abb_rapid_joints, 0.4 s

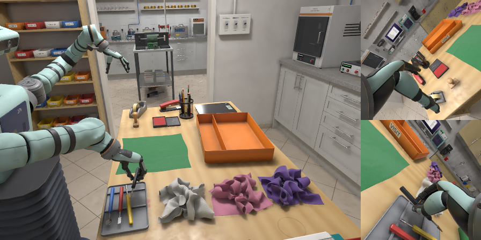R joints 101 78 -93 116 -139 68 -124, 550 -241 973, 5 -1 -100, 100 -3 5, 8, tips 13 29 105, 17 50 106, 3 49 105. L joints 91 94 -41 112 128 -110 79, 463 316 1196, 0 0 -100, -100 0 0, 81, tips 13 10 103, 18 -89 104, 3 -90 105. Torso joints 215. Base. Camera 625 -868 1448, 11 90 -41, 99 -13 -3
T_ROB_R: MoveAbsJ [100.7,78.2,-93.1,115.9,-139.1,67.5,-123.7], vmax, fine, tool0;
T_ROB_R: g_MoveTo 8.1;
T_ROB_R: Set_thumb [13.3,28.6,104.6];
T_ROB_R: Set_index [17.2,49.8,105.5];
T_ROB_R: Set_middle [3.1,48.9,105.3];
T_ROB_L: MoveAbsJ [90.8,94.0,-41.0,111.8,127.8,-110.1,79.0], vmax, fine, tool0;
T_ROB_L: g_MoveTo 80.6;
T_ROB_L: Set_thumb [12.7,10.3,103.3];
T_ROB_L: Set_index [17.8,-89.0,104.3];
T_ROB_L: Set_middle [3.5,-89.5,105.2];
Set_torso [214.6];
Set_base [0.0,0.0,0.0];

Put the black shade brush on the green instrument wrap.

T_ROB_R: MoveAbsJ [103.4,67.9,-92.1,116.9,-142.8,75.4,-117.6], vmax, fine, tool0;
T_ROB_R: g_MoveTo 0.0;
T_ROB_R: Set_thumb [13.8,35.1,102.8];
T_ROB_R: Set_index [17.4,46.2,104.5];
T_ROB_R: Set_middle [3.1,46.9,104.3];
T_ROB_L: MoveAbsJ [90.8,94.1,-41.0,111.9,127.8,-110.0,78.9], vmax, fine, tool0;
Set_base [0.0,0.1,0.0];
